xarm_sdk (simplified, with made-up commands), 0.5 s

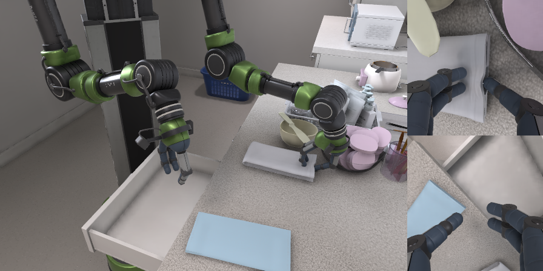R 466 5 906, -1 0 -100, -98 -17 1, 32, tips 0 -25 146, 12 24 147, -12 24 147. L 457 451 788, -33 -9 -94, 72 62 -31, 23, tips 0 20 146, 12 -20 147, -12 -20 147. Camera 990 -140 1375, -77 32 -55, 38 92 0
right.set_servo_cartesian([466.0, 5.4, 906.4, 179.6, -0.1, -80.0])
right.set_gripper_position(216)
right.move_thumb(0.0, -25.2, 145.7)
right.move_index(11.5, 24.0, 146.6)
right.move_middle(-11.5, 24.0, 146.6)
left.set_servo_cartesian([457.0, 451.3, 788.5, -161.6, -8.3, 128.2])
left.set_gripper_position(152)
left.move_thumb(0.0, 20.0, 145.7)
left.move_index(11.5, -19.5, 146.7)
left.move_middle(-11.5, -19.7, 146.7)

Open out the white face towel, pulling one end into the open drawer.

right.set_servo_cartesian([466.1, 5.4, 906.2, 179.6, 0.0, -80.0])
right.set_gripper_position(218)
right.move_thumb(0.0, -24.9, 145.9)
right.move_index(11.5, 24.0, 147.3)
right.move_middle(-11.5, 24.0, 147.3)
left.set_servo_cartesian([454.1, 448.2, 788.5, -161.6, -8.3, 128.1])
left.set_gripper_position(21)
left.move_thumb(0.0, 8.8, 145.8)
left.move_index(11.5, -10.3, 146.7)
left.move_middle(-11.5, -9.7, 146.9)
